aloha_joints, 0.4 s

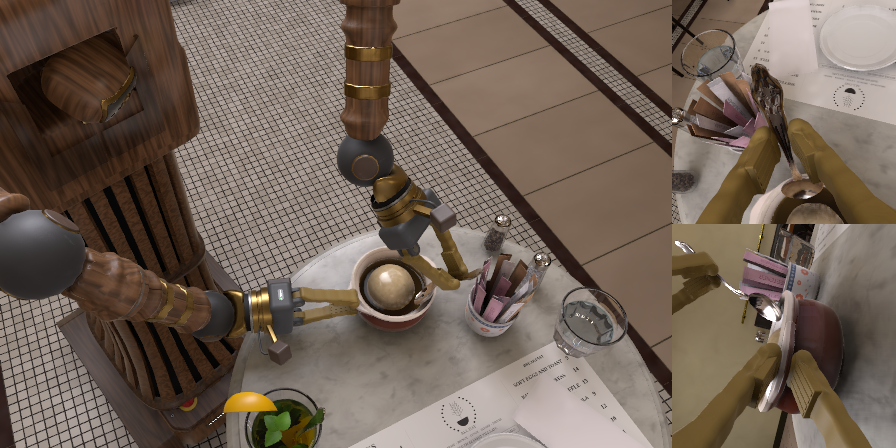R joints 83 -13 25 74 -46 62 -104, 504 160 64, 54 84 -6, -3 -5 -100, 7. L joints 126 13 15 105 -140 -36 141, 602 257 166, 71 19 -68, 26 -97 1, 9. Torso joints 439. Camera 788 -149 863, -42 40 -82, 66 75 3
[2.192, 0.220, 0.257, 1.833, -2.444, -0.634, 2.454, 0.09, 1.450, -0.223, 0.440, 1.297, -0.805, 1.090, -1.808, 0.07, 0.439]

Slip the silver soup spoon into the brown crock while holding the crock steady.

[2.105, 0.203, 0.246, 1.778, -2.428, -0.580, 2.450, 0.00, 1.447, -0.223, 0.439, 1.294, -0.806, 1.092, -1.808, 0.00, 0.440]
